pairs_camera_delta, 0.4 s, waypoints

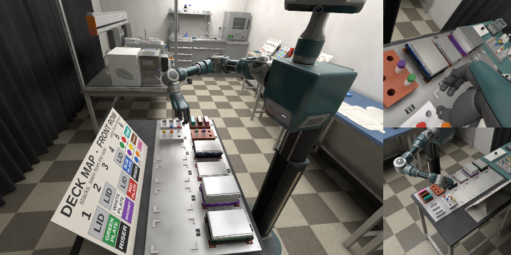R -44 -38 934, -3 84 54, 51 47 -71, 24, tips 14 27 124, 24 67 126, 6 66 125, -10 41 61, -21 40 55. Base. Camera 613, 5 -83 -55

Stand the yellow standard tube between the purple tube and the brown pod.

position x=-91 y=+20 z=-1 rotation rx=+0.8 ry=-0.8 rz=+0.6 grip=+1 thumb thumb_x=+1 thumb_y=-1 thumb_z=+0 index index_x=+0 index_y=+0 index_z=+0 middle middle_x=+0 middle_y=+0 middle_z=+0 ring ring_x=+0 ring_y=+0 ring_z=+5 little little_x=+0 little_y=-1 little_z=+5
